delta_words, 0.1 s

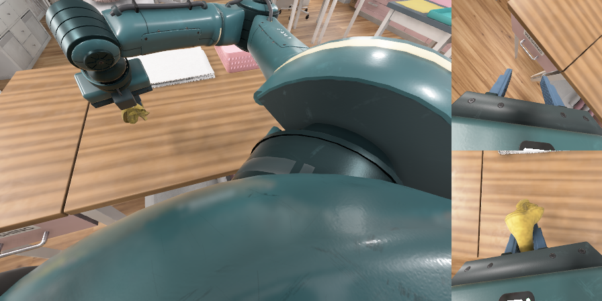R -227 283 342, -24 87 44, 87 -1 49, 21. L -453 324 -37, -45 82 34, 58 -2 81, 60. Base. Head -54 54. Camera 1265, 0 81 58, 100 0 0

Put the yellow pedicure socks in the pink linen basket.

R right 0 tipaway 0 close 8 L right 0 B499498501 E501500
